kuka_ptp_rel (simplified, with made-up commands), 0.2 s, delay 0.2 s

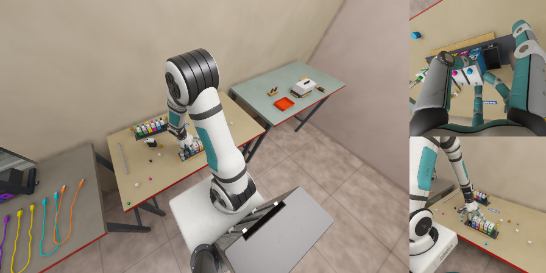R joints -5 28 129 -27 27 13, 453 -15 81, 0 -21 -98, 96 28 -6, 40, tips 0 -30 146, 89 -29 145, 11 16 142, -19 30 147, -89 -29 145. Torso joints 785. Base. Camera 4 148 861, 49 -31 -82, -53 -85 0

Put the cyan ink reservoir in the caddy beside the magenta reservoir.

GRIP(40.9)
SET_thumb({thumb_x 0.0, thumb_y -12.8, thumb_z 4.7})
SET_ring({ring_x -8.1, ring_y 18.0, ring_z 7.0})
